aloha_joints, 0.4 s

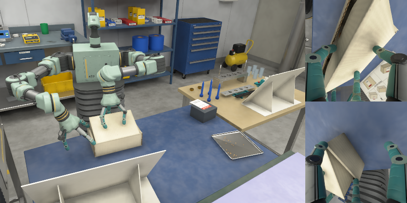R joints 90 34 -89 76 -95 92 -25, 574 -134 70, -6 44 -90, -81 -55 -21, 142, tips 0 -82 147, 71 40 146, -71 41 147. L joints 102 15 -95 98 -130 104 118, 535 19 112, 31 4 -95, 37 92 16, 96, tips 0 54 147, 52 -30 146, -48 -25 147. Torso joints 291. Base. Camera 1521 -115 764, -83 28 -47, 30 95 4
[1.784, 0.261, -1.664, 1.715, -2.264, 1.818, 2.057, 0.68, 0.000, 0.054, 0.147, 0.052, -0.030, 0.146, -0.048, -0.025, 0.147, 1.572, 0.601, -1.548, 1.325, -1.664, 1.604, -0.431, 1.00, 0.000, -0.082, 0.147, 0.071, 0.040, 0.146, -0.071, 0.041, 0.147, 0.291, 0.000, 0.000, 0.000]

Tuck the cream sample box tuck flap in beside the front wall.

[1.777, 0.258, -1.658, 1.689, -2.229, 1.826, 2.029, 0.68, 0.000, 0.057, 0.147, 0.050, -0.029, 0.147, -0.047, -0.027, 0.147, 1.565, 0.590, -1.571, 1.333, -1.694, 1.595, -0.422, 0.93, 0.000, -0.064, 0.152, 0.070, 0.040, 0.146, -0.037, 0.025, 0.153, 0.291, 0.000, 0.000, 0.000]
